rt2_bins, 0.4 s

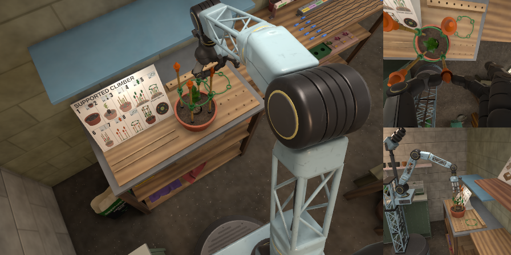R 742 -141 1264, 1 -11 -99, 10 -99 11, 19, tips 0 -23 157, 30 95 176, 0 19 161, -30 95 176. Base. Camera 209 182 2051, 40 -16 -90, -44 -90 -3

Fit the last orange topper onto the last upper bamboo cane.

0 125 129 125 128 128 128 248 128 128 128 128 128 128 128 129 129 128 128 128 128 128 128
